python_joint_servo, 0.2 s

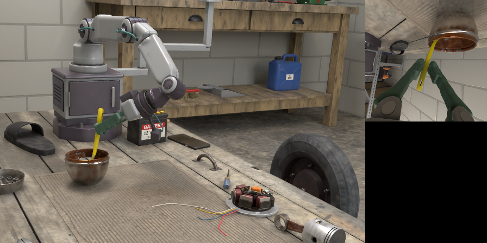R joints -3 80 45 144 -100 -27, 436 -104 139, -57 -61 -55, 67 -73 12, 10. Camera 1611 -530 475, -85 47 -24, 48 88 5
arm.servo_j([-0.051, 1.398, 0.788, 2.509, -1.744, -0.474])
arm.gripper.move(0.010)

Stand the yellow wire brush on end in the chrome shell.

arm.servo_j([-0.057, 1.392, 0.816, 2.504, -1.722, -0.434])
arm.gripper.move(0.000)
